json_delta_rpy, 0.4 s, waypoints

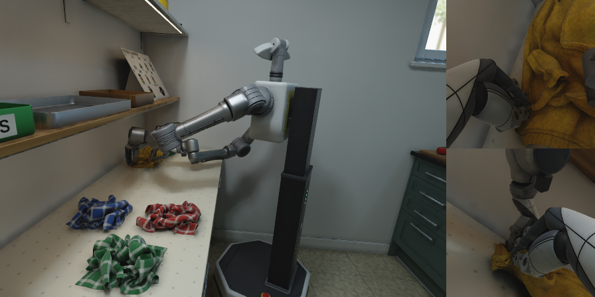R 659 190 849, 55 27 -79, 71 34 62, 0, tips 19 51 132, 24 61 136, 6 62 137, -11 53 131. L 779 235 818, 8 -1 -100, -86 50 -8, 0, tips 18 -46 133, 25 -58 135, 5 -55 134, -11 -52 131. Base. Camera -281 1248 1313, 42 -87 -26, -89 -45 7

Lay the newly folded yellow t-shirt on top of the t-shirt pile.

{"right": {"position": {"x": 1.4, "y": -0.1, "z": 4.1}, "thumb": {"thumb_x": 2.9, "thumb_y": 28.4, "thumb_z": -16.3}, "index": {"index_x": -3.8, "index_y": -22.7, "index_z": -10.7}, "middle": {"middle_x": -0.5, "middle_y": -15.0, "middle_z": -7.7}, "ring": {"ring_x": 0.0, "ring_y": -0.1, "ring_z": 0.0}}, "left": {"position": {"x": 1.3, "y": -1.0, "z": 21.0}, "rotation": {"roll": -1.3, "pitch": -5.1, "yaw": -0.8}, "thumb": {"thumb_x": 4.0, "thumb_y": -32.9, "thumb_z": -18.0}, "index": {"index_x": -4.8, "index_y": 20.9, "index_z": -10.1}, "middle": {"middle_x": 0.3, "middle_y": 8.9, "middle_z": -4.9}, "ring": {"ring_x": 0.0, "ring_y": 0.1, "ring_z": 0.0}}}
